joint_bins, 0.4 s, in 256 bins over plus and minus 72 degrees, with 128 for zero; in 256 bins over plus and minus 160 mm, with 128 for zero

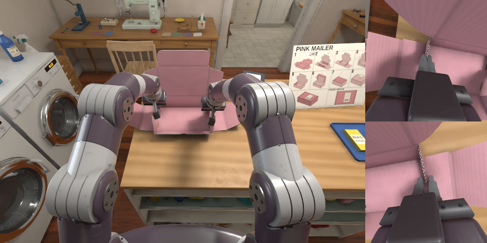R joints -8 31 16 81 -10 23 15, 623 -125 911, 48 0 -88, 1 -100 1, 17. L joints -9 34 16 72 -8 29 15, 646 116 923, 48 0 -88, 0 -100 1, 2. Torso joints 609. Base. Head 0 47. Camera 22 0 1484, 68 0 -73, 0 -100 0

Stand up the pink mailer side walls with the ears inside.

128 116 136 144 125 118 131 184 128 128 128 128 128 128 128 0 128 128 128 128 128 128
